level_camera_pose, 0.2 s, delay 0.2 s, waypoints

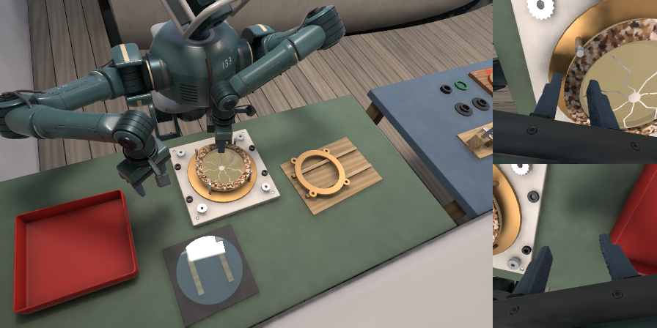R -165 657 347, -1 100 0, -60 0 -80, 60. L 3 736 538, -1 100 -1, 13 0 -99, 32. Base. Camera 1652, 10 84 53, 99 -11 0
R459664337499600500440500420060 L501684384499600499513500401032 B500500500

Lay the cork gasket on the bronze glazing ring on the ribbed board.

R459664336 L501684384499600499513500401012
